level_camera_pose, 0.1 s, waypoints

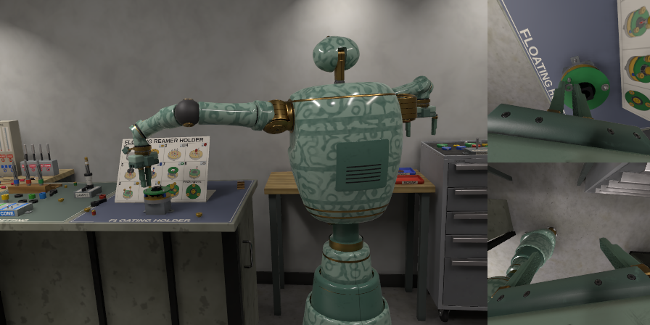R 783 288 1858, 0 100 0, 99 0 13, 110. L -410 387 1595, 0 100 -1, 64 1 77, 15. Base. Camera 511, -1 20 98, 100 6 0
R696572714500600500599500513110 L398597649500600499564501577015 B500500500

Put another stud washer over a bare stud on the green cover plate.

L396598650500600499564501577000 B499501500
